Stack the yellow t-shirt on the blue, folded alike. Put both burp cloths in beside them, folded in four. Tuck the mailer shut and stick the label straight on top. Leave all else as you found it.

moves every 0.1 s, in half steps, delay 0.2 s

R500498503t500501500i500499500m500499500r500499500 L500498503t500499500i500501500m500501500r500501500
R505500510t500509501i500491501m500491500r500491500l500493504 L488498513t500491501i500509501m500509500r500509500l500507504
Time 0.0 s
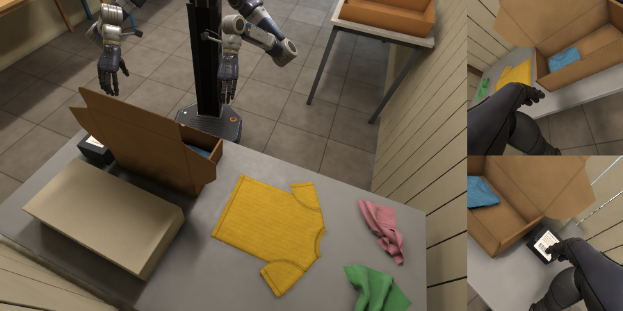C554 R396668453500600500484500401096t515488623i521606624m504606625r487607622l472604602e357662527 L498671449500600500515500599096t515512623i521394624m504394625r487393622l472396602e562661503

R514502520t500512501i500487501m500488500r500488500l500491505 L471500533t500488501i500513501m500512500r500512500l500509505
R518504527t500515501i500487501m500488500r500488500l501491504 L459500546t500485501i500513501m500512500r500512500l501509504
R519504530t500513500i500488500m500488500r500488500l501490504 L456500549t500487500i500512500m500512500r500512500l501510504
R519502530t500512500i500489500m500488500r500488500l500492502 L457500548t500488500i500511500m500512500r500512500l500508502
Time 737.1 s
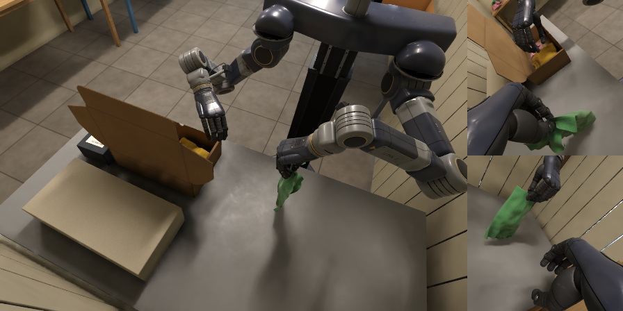C554 R495660384513594469539466414040t515520624i521574626m504574625r487575622l472577609e496676469 L547649344513599495591486460000t516461625i521447626m502454625r487453622l472451609e632628326

R503498500 L504496501
R504496490500498500500 L512482492499496501500
R503494481500496500500 L520466483500492503500
R504494477501496501500 L523460480500492503500
R503494476501496501500 L523460480500492503500
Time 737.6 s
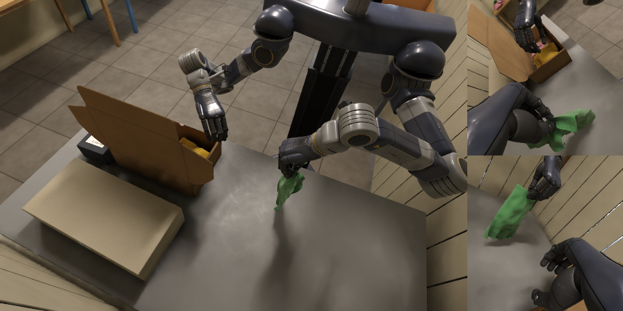C554 R495659381514594469540466415040t515520624i521574626m504574625r487575622l472577609e494675468 L549644342512599495592487464000t516461625i521447626m502454625r487453622l472451609e633626326

R502494477501496501500 L523462480500490503500
R502494477 L522462482500490503500
R502494477500496500500 L523460480501492501500e521478500
R503494476501496499500 L523460480501492501500
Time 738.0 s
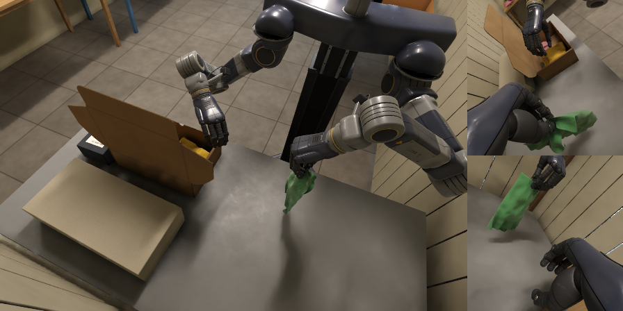C554 R495659376514595471543468415040t515520624i521574626m504574625r487575622l472577609e488672465 L553637338510599496595489469000t516461625i521447626m502454625r487453622l472451609e637623326

R504494477501496501500 L523460480500490503500
R503494479501496501500 L522466485500492503500
L514478491
R501498499 L505492497500498500500
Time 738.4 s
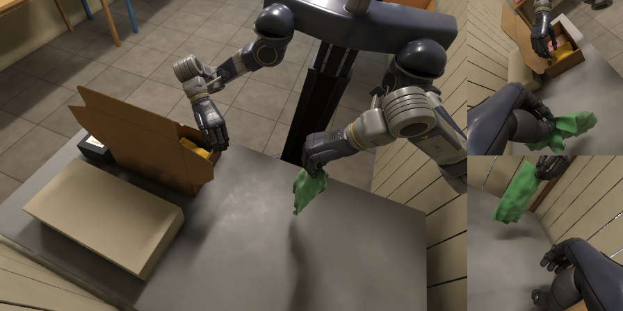C554 R496658371515595473545469417040t515520624i521574626m504574625r487575622l472577609e484668461 L558628334508600497597491475000t516461625i521447626m502454625r487453622l472451609e641619326

R501498501
hold
hold
hold
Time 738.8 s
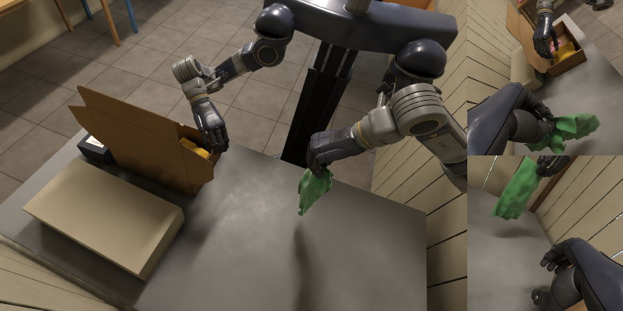C554 R495657370515595473545469417040t515520624i521574626m504574625r487575622l472577609e484668460 L558627333508600498597491476000t516461625i521447626m502454625r487453622l472451609e641618326

B500499500
B499495500
B498489500
B497482500
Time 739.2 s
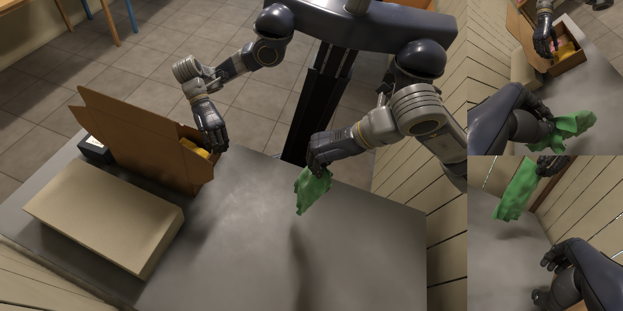C554 R495657370515595473546469417040t515520624i521574626m504574625r487575622l472577609e483668461 L558627333508600498597491476000t516461625i521447626m502454625r487453622l472451609e641618326

B496475500
B495469500
B494463500
B493458500
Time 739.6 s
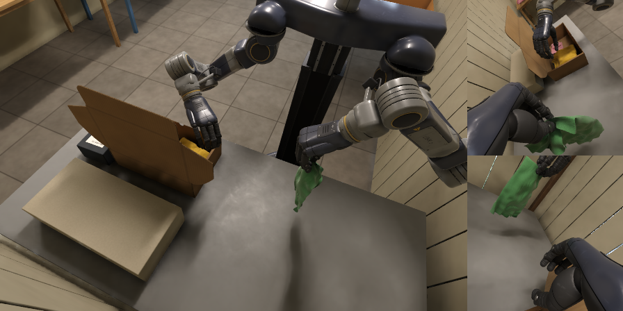C554 R486657376515595473546469417040t515520624i521574626m504574625r487575622l472577609e474668467 L549627339508600498597491476000t516461625i521447626m502454625r487453622l472451609e632618332

B493453500
B492449500
B491445500
B490441500
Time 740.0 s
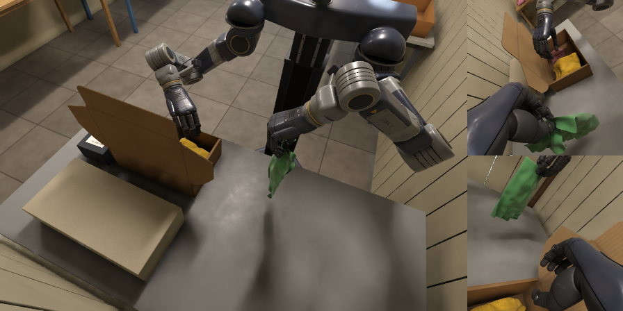C554 R469657387515595473546469417040t515520624i521574626m504574625r487575622l472577609e457668478 L532627350508600498597491476000t516461625i521447626m502454625r487453622l472451609e614618343

B490438500
B490436500
B489434500
B489433500
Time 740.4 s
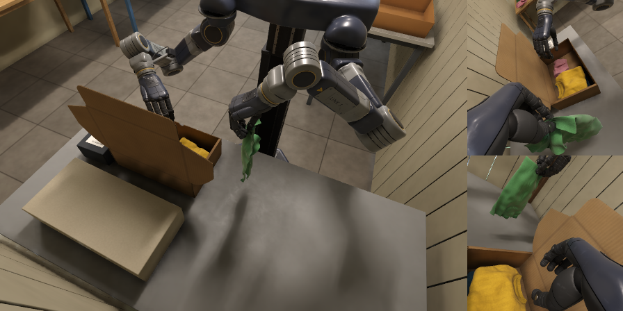C554 R442657405515595473545469417040t515520624i521574626m504574625r487575622l472577609e433668493 L505627367508600498597491476000t516461625i521447626m502454625r487453622l472451609e591618358

B489433500
B490433500
B490434500
B490436500
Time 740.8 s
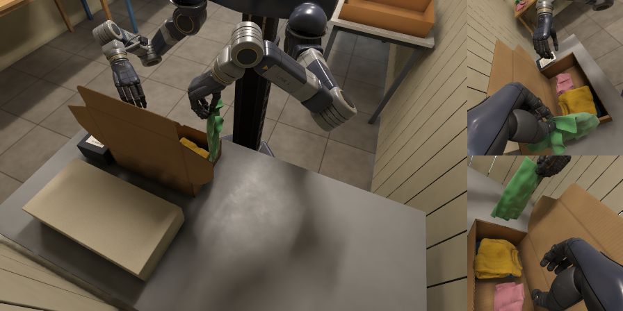C554 R416657421515595473545469417040t515520624i521574626m504574625r487575622l472577609e408668509 L479627384508600497597491476000t516461625i521447626m502454625r487453622l472451609e565618375

B489438500
B490441500
B491444500
B492448500
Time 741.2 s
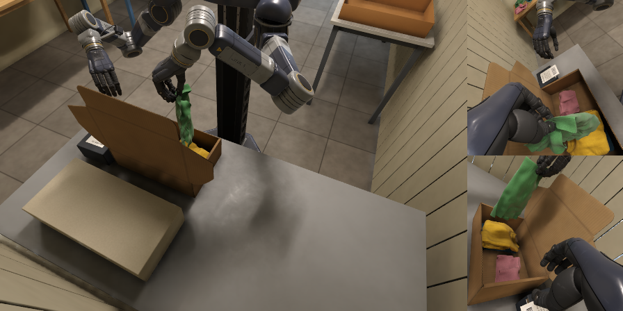C554 R393657436515595472545469417040t515520624i521574626m504574625r487575622l472577609e384668524 L456627399509600497597491476000t516461625i521447626m502454625r487453622l472451609e541618390

B492452500
B493458500
B494463500
B495469500
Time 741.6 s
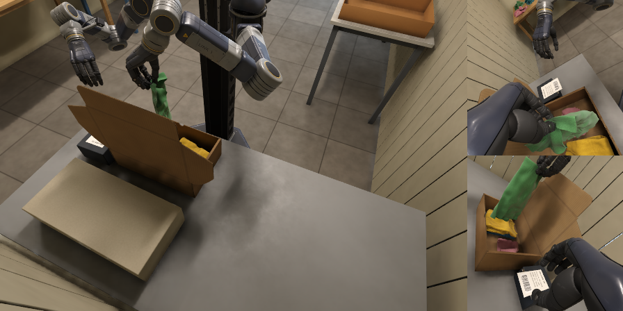C554 R377657446515595473545469417040t515520624i521574626m504574625r487575622l472577609e365668536 L440627409509600497597491476000t516461625i521447626m502454625r487453622l472451609e523618402

B496475500
B497481500
B498487500
hold
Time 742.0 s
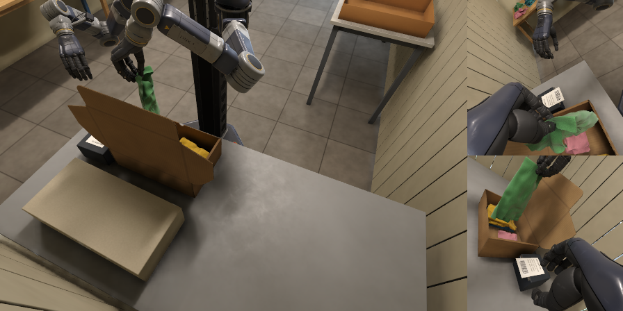C554 R367657452515595473545469417040t515520624i521574626m504574625r487575622l472577609e355668542 L430627415509600497597491476000t516461625i521447626m502454625r487453622l472451609e513618408

hold
hold
hold
hold
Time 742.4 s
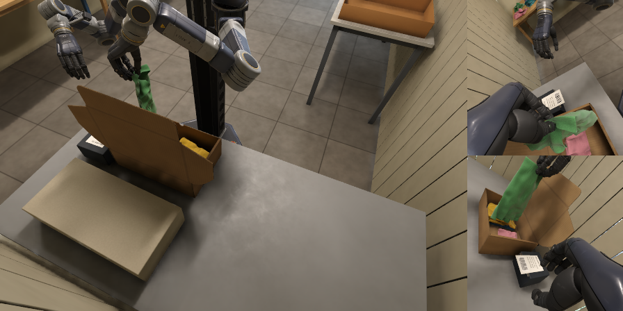C554 R366657453515595473546469417040t515520624i521574626m504574625r487575622l472577609e354668543 L429627416508600498597491476000t516461625i521447626m502454625r487453622l472451609e512618409

hold
hold
hold
hold
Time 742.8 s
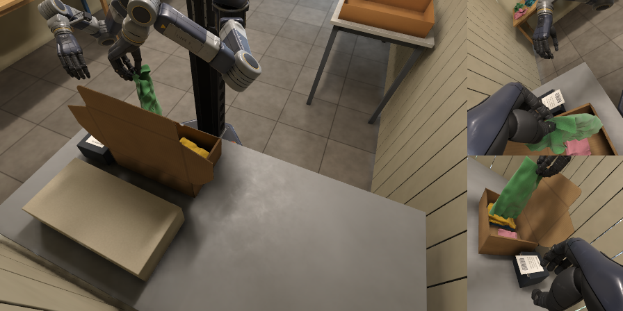C554 R366657453515595473545469417040t515520624i521574626m504574625r487575622l472577609e354668543 L429627416509600497597491476000t516461625i521447626m502454625r487453622l472451609e512618409

hold
hold
hold
hold
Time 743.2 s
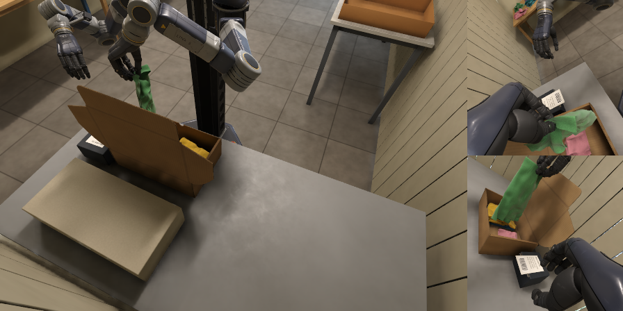C554 R366657453515595473545469417040t515520624i521574626m504574625r487575622l472577609e354668543 L429627416508600498597491476000t516461625i521447626m502454625r487453622l472451609e512618409

hold
hold
hold
hold
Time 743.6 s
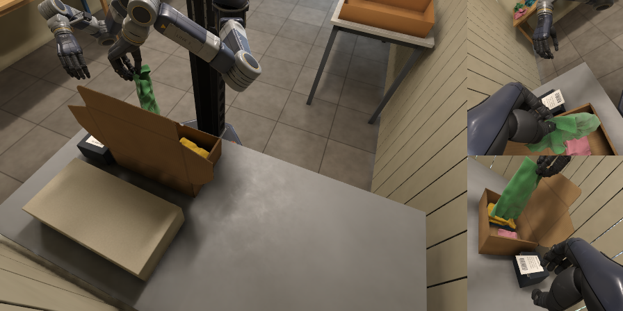C554 R366657453515595473545469417040t515520624i521574626m504574625r487575622l472577609e354668543 L429627416508600498597491476000t516461625i521447626m502454625r487453622l472451609e512618409

hold
hold
hold
hold
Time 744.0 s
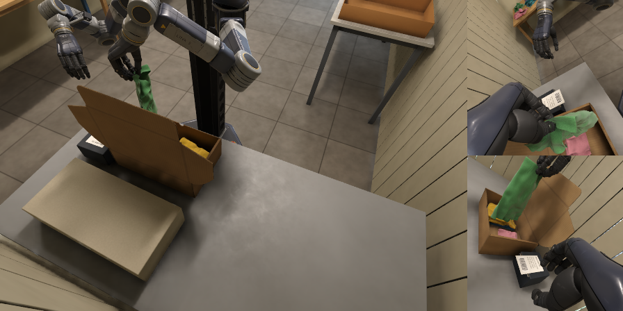C554 R366657453515595473545469417040t515520624i521574626m504574625r487575622l472577609e354668543 L429627416508600498597491476000t516461625i521447626m502454625r487453622l472451609e512618409

hold
hold
hold
hold
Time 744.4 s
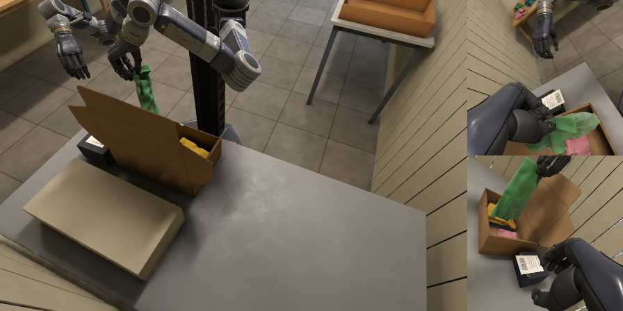C554 R366657453515595473545469417040t515520624i521574626m504574625r487575622l472577609e354668543 L429627416508600498597491476000t516461625i521447626m502454625r487453622l472451609e512618409

hold
hold
hold
hold
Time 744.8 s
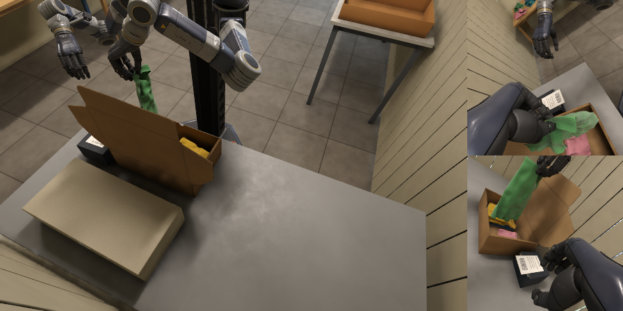C554 R366657453515595473545469417040t515520624i521574626m504574625r487575622l472577609e354668543 L429627416508600498597491476000t516461625i521447626m502454625r487453622l472451609e512618409

L501498496500488503500
L499498489499474507500
L499498486499470510500
L502498486499470507500
L501498487499470507500
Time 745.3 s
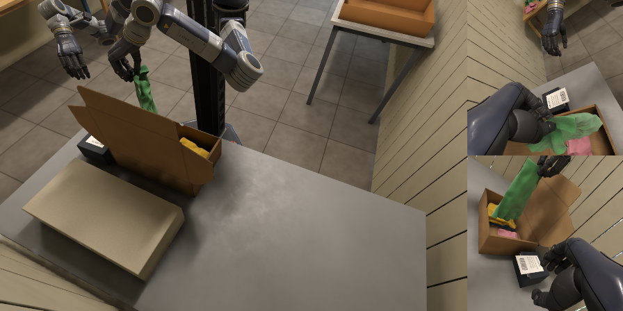C554 R366657453515595473545469417040t515520624i521574626m504574625r487575622l472577609e354668543 L428627413504600498600496494000t516461625i521447626m502454625r487453622l472451609e515619409

L498498487498470509500
L499498486499470507500e519496503
L499498486500470508500e516494503
L501498487499470510500
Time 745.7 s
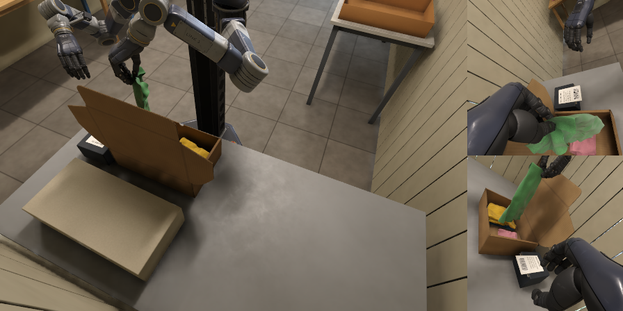C554 R366657453515595473545469417040t515520624i521574626m504574625r487575622l472577609e354668543 L428627410499600498599501515000t517461625i521447626m502454625r487453622l472451609e518619410

L501498487499470507500
L499498486499470507500
L499500486499470507500
L499500489496470507500
